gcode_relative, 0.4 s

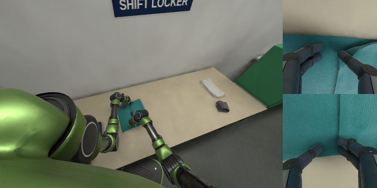R 375 207 830, 19 9 -98, 72 -69 8, 30, tips 0 -24 146, 12 23 147, -12 23 147. L 529 358 829, 13 3 -99, 70 -71 7, 30, tips 0 24 145, 12 -23 147, -12 -23 147. Base. Head 22 52. Camera 102 30 1687, 57 23 -79, 37 -93 0

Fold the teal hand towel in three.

T1 G91 G1 X-23.6 Y21.9 Z16.9 A0.6 B2.8 C-1.2 S29.3
T2 G91 G1 X-24.0 Y20.5 Z17.0 A0.9 B2.2 C-0.6 S29.5
